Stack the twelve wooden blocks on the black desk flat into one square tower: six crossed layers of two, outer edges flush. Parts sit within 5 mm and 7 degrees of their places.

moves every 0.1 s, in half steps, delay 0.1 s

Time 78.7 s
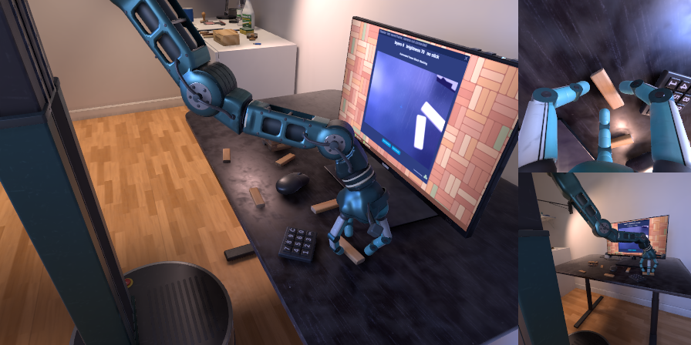C534 R549632378499600500415499552053t500465652i530517652m470517652e474556408

R500512500
hold
R498504500t500502500i497498500m503498500
Rt500505499i493496498m507496498
Rt500506499i491495498m508495498
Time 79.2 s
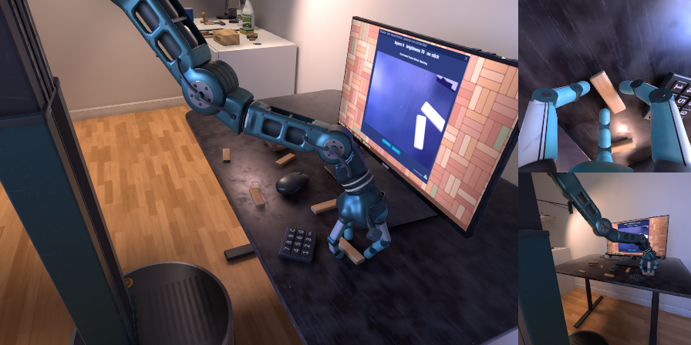C534 R549633378500600500415500552051t500466652i529517652m471517652e475555408

Rt500501501i499500501m500500501
Rt500505501i498499502m502499502
Rt500509501
Rt500504500i497498500
Rt500505500i496498500m504498500
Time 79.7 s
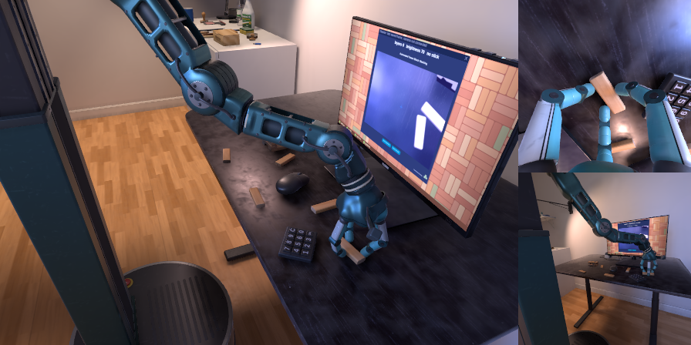C534 R549633378500600500415500552036t500475653i524514652m476514652e475555408

Ri496497500m504498500
Ri501500500m504498500
Rt500502499i497498499m502499499
Rt500505498i493496497m505497497
Rt500506497i490494496m507496497
R498500502i491495497
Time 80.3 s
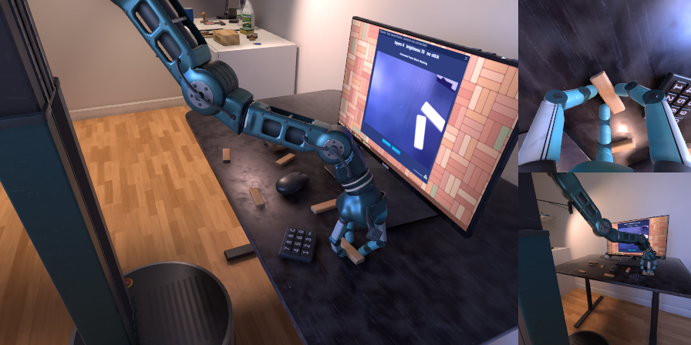C534 R549633378500600500415500552030t500479652i522513652m480511651e475555408

R499474510
R495446522t500503499m503499499
R489444555i490494496m502500499
R479458585500502500500m502500499
R476472604i490493496m503500499
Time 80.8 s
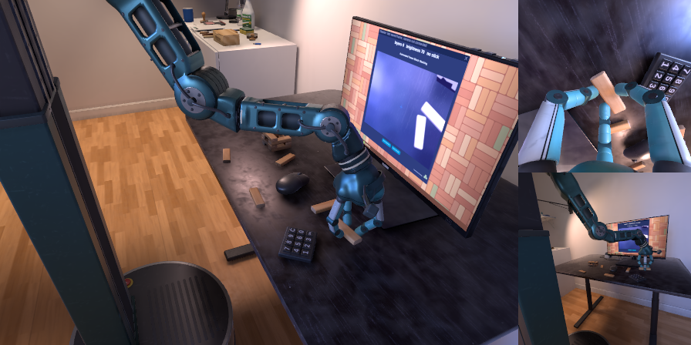C534 R547624386500600500415500552028t500480651i523513653m483510651e470559412

R477482608m503500499
R477488608502502502500i490493496m503501499
R477492608i490493496m503501500
R477492610500502500500i490493496m503501500
R477492608500502500500i490493496m503501500
